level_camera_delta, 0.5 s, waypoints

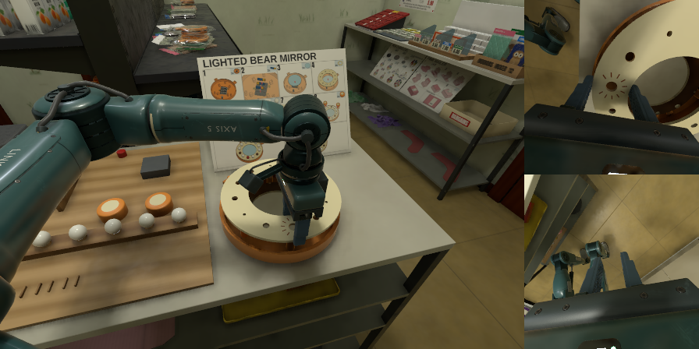R 386 288 95, 0 100 0, 93 0 -36, 30. L 59 373 312, 0 100 -2, -20 2 98, 60. Base. Head 17 39. Camera 446, 0 63 78, 100 0 0

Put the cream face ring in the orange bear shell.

R500500500 L498508497503501501490 B500500500 E500500
